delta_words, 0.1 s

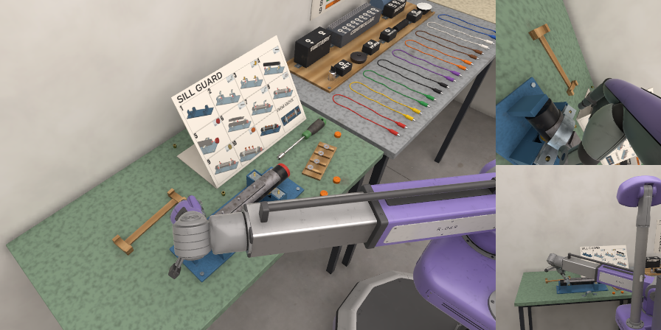R -133 813 517, 36 86 36, -72 1 70, 40, tips 15 7 122, 15 88 122, 6 36 87, -9 31 78, -18 32 70. Base. Camera 929, -2 75 66, 100 2 0

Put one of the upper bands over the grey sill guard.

R right 2 down 7 away 2 close 1t500500500i500500500m500500499r500500499l500500501
